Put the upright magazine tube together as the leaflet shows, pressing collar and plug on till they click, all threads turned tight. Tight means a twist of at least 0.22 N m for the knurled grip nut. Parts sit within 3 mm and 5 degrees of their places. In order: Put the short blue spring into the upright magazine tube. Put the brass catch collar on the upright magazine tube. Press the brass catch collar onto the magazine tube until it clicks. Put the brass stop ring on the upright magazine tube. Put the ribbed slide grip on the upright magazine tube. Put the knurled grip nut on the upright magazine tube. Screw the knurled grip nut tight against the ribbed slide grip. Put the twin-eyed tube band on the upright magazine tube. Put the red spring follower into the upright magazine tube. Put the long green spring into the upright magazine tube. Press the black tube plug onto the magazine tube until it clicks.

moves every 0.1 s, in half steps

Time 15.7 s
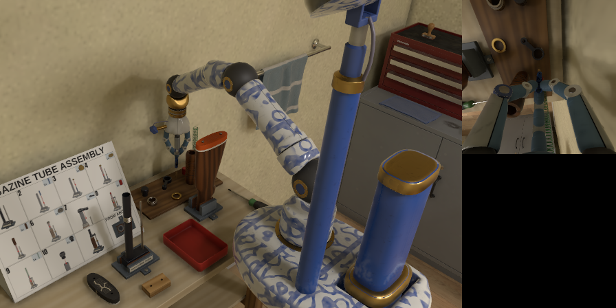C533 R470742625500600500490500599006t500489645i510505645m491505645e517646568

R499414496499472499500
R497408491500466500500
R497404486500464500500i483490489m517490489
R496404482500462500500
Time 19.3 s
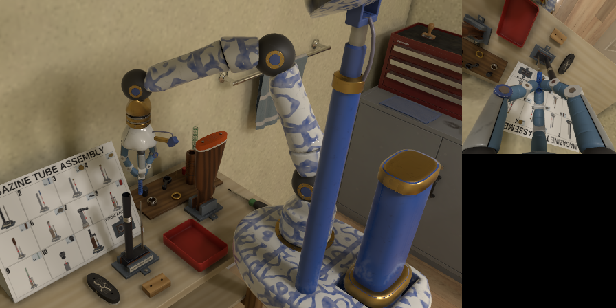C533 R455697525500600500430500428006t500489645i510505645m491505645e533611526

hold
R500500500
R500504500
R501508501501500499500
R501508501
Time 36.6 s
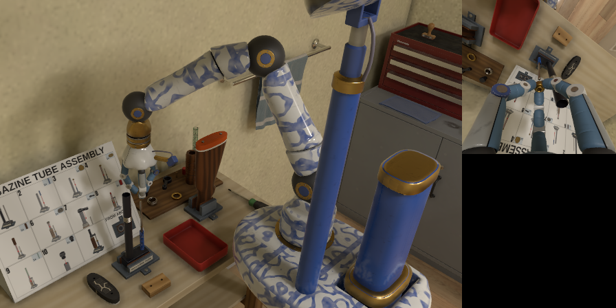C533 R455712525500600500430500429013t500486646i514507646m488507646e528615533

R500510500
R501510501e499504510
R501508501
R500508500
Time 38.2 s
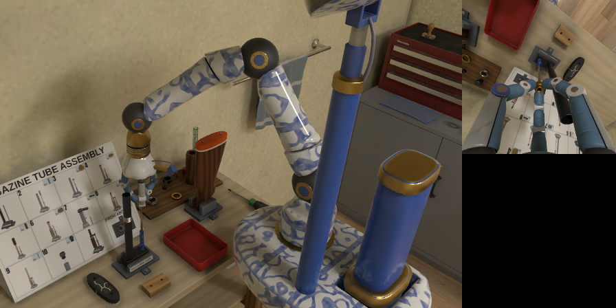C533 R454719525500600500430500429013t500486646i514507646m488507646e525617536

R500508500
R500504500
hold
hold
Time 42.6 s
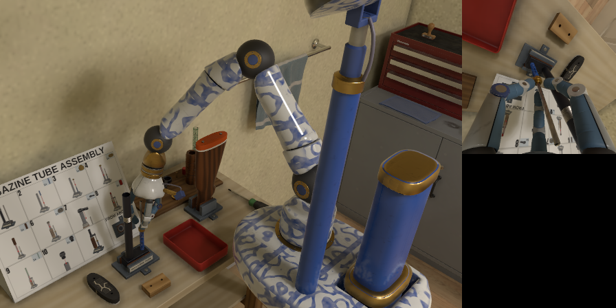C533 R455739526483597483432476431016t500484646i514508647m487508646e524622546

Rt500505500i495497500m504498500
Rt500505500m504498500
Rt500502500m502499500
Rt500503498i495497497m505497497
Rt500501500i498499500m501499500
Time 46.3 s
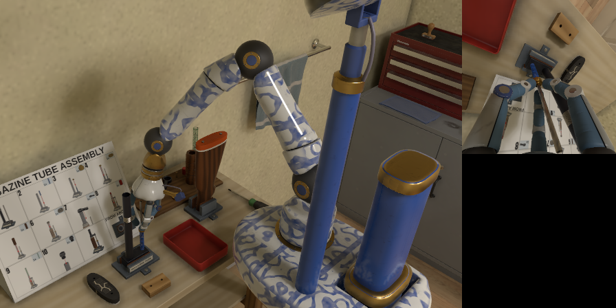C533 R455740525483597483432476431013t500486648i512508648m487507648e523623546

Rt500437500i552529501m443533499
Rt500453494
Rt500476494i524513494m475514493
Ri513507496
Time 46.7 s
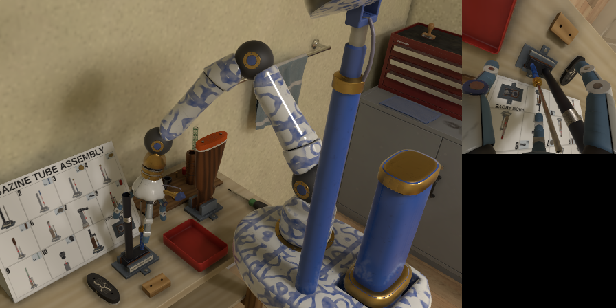C533 R455740525483597483432476431141t500420647i567538649m431539648e523623546

Rt500497499
Rt500498499
Rt500499499i500501499
R503486503t500511500i495497500m505497500
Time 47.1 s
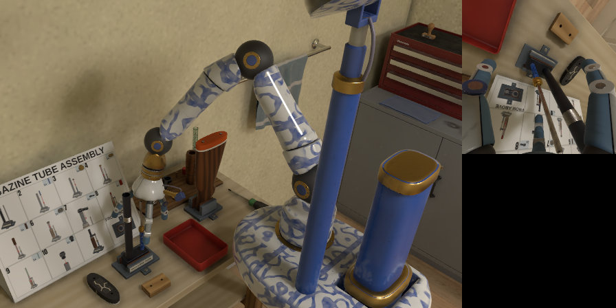C533 R455740526483597483432476431142t500418646i570541647m429541647e523623546

R506464506t500513500i490495500m510495500
R510448516t500512500i491495500m510495500
R510446527t500507499i492495499m509495499
R510454541500506497500t500506500i492495499m509495499
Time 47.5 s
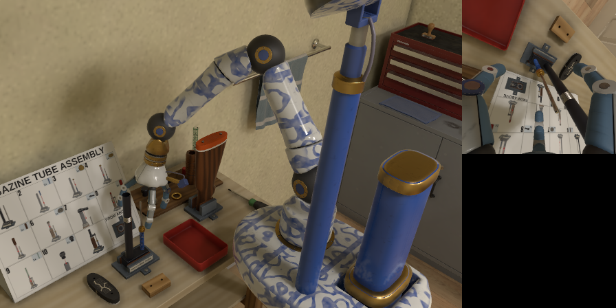C533 R457730530483597483432476431118t500433646i558534647m442534647e530619545

R510468552500514494500t500505500i491495499m509495499
R510482561501518493500t500505500i490494500m510494500
R508496565501520490500t500506500i489494500m511493500
R508506565501522490500t500507500i489494500m511493500
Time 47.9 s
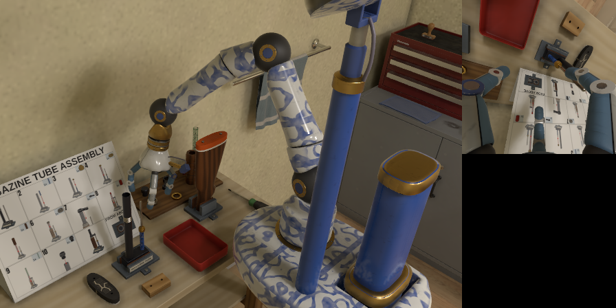C533 R459727543487598486422481441095t500440647i546527647m454526646e533618547

R508514565503522492500t500508500i490494500m511494499
R508518562503522492500t500508500i490494495m511494494
R508520562503522492500t500508500i490494491m510494490
R507524561503522492500t500508500i489494488m511494488
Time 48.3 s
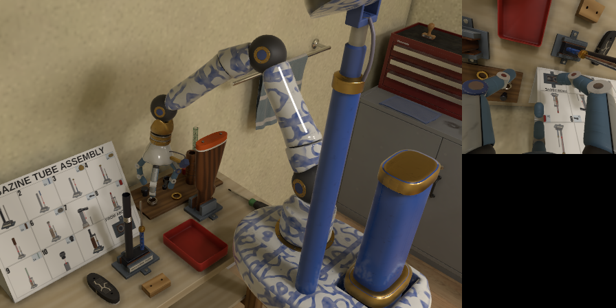C533 R460730556491599489412487454067t500450647i533519640m468518639e531621551

R507526561504522493500t500510496i496497494m504498494
R510530558504522493500t500512492i496498495m503498496
R511530557503522494500t500512489i497498497m502499498
R511532557503522494500t500513492i495497497m504497497
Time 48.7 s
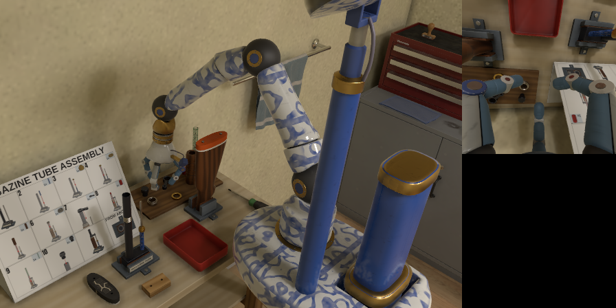C533 R462737568494599492405492469049t500465637i527516633m473516633e528625555

R511534557504522493500t500515496i486492491m514492491
R511536554506520494500t500499500i500500499m500500499
R512538552506522494500t500497497i503502501m497502502
R514538551506522494500t500496498m493504504
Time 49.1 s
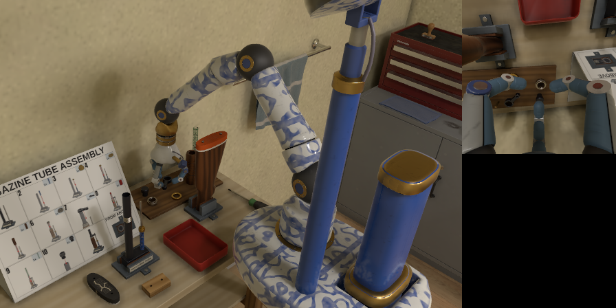C533 R465745580498600495401497484042t500469634i524514631m476514632e525630559

R514540551506522494500i503502502
R515542550506522494500t500500499
R518542547506522494500t500500499
R520546543504522496500
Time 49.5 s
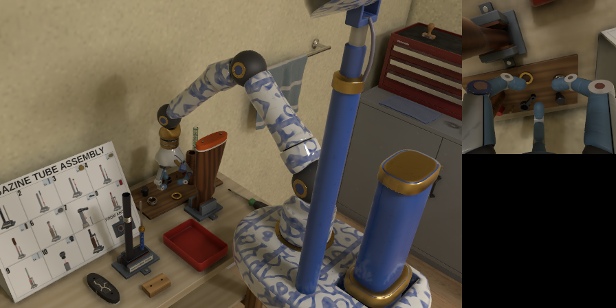C533 R468754590501600499400501500045t500469633i526515633m474515632e521636562

R521548538503522497500
R521546533503518497500
R520542523503514500500
R514530511
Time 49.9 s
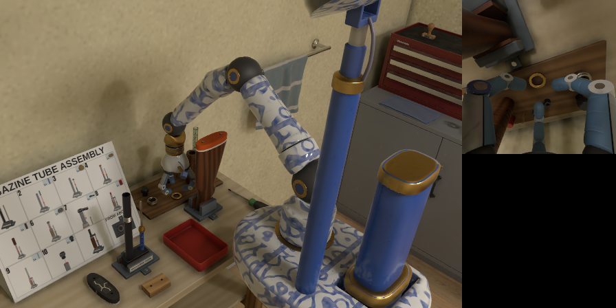C533 R472763596502600500401502512045t500469633i526515633m474515632e519642566

R507514504
hold
hold
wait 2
R500502500500502500500
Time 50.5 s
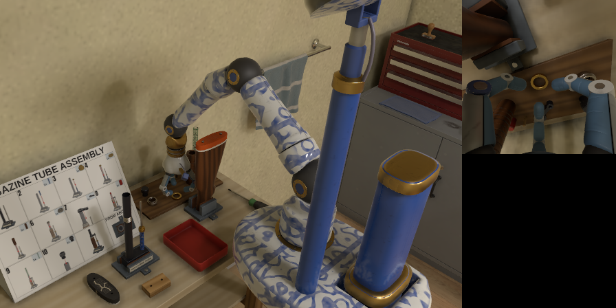C533 R473764596502600500401502512045t500469633i526515633m474515632e519643567

R500506500
R500510500
R500510500
R500510500
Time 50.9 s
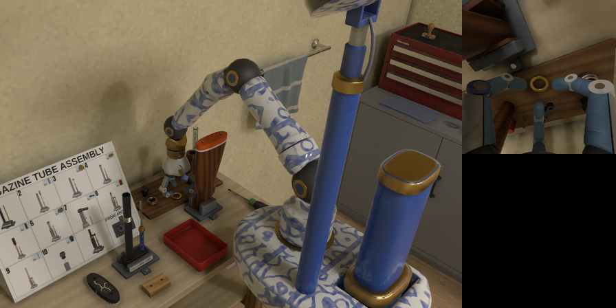C533 R473766597502600500401502513045t500469633i526515633m474515632e519644567

R500510500
R501510499
R501510499
R500510500
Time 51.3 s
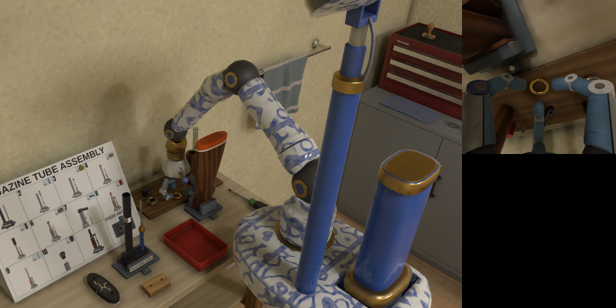C533 R473768596502600500401502513045t500469633i526515633m474515632e518645568

R500510500
R500510500
R500510500
R500508500
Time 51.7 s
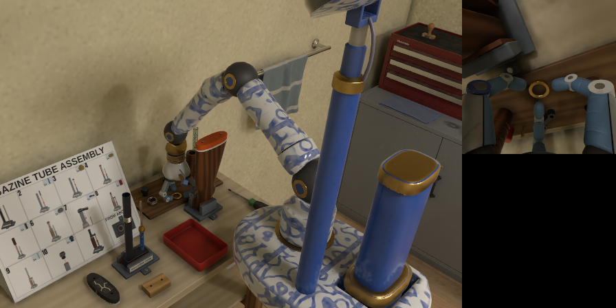C533 R473770596502600500401502513045t500469633i526515633m474515632e517647568

R500506500
R500504500
R500504500
R500504500
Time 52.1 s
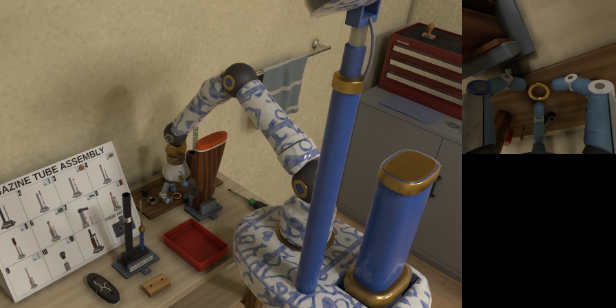C533 R473772596502600500401502513045t500469633i526515633m474515632e517648568

R500504500
R500504500
R500506500
R500500500
hold
hold
Ri501501501
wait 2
R501500501
Rt500501500i498499500m502499500
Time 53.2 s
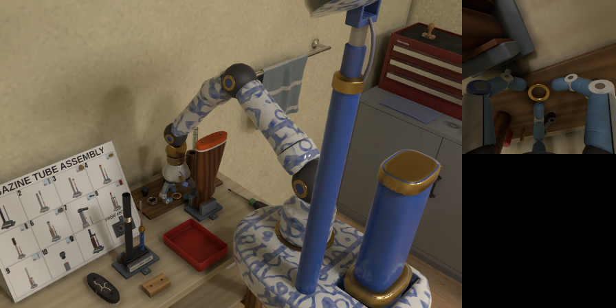C533 R473772596502600500401502513045t500469633i526515632m474515632e517648569

Rt500503500i496498500m504498500
hold
Rt500506500i496497500m504498500
Ri496497500m504498500
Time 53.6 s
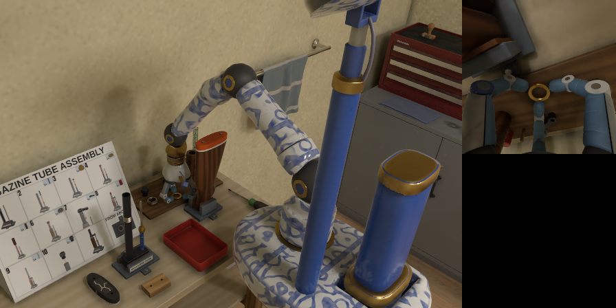C533 R473772596502600500401502513035t500474633i522513632m478513632e517648569

Rt500504500i496498500m504498500
Rt500503500i496498500m504498500
Rt500499500i500500501m499500500
Rt500500499i498499499m502499499
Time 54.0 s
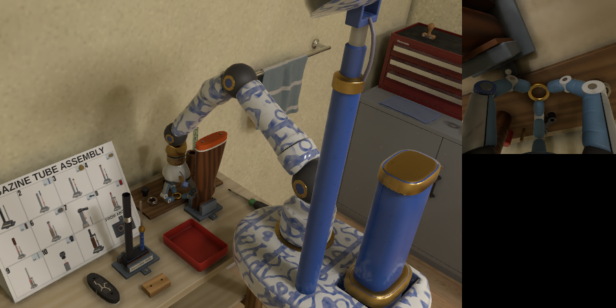C533 R473772596502600500401502513031t500476633i520511633m479512633e517648569

Rt500502498i496497497m504497497
hold
Rt500503499i495497498m505497498
hold
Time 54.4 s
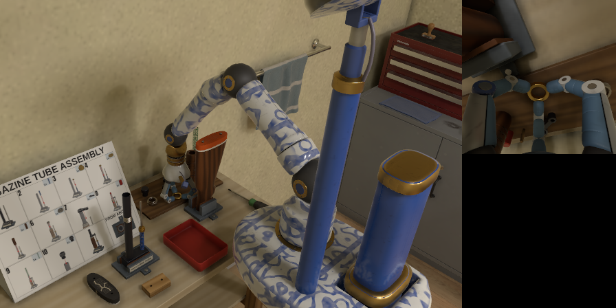C533 R473772596502600500401502513029t500476632i519510632m481511632e517648569

Ri496498499
hold
R500498500
R500492500
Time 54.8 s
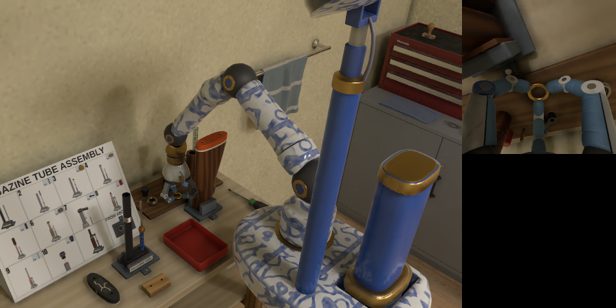C533 R473772597502600500401502513029t500476632i519510632m481511632e517648569

R500484500
R500480500
R500480497
R496474493500498500500
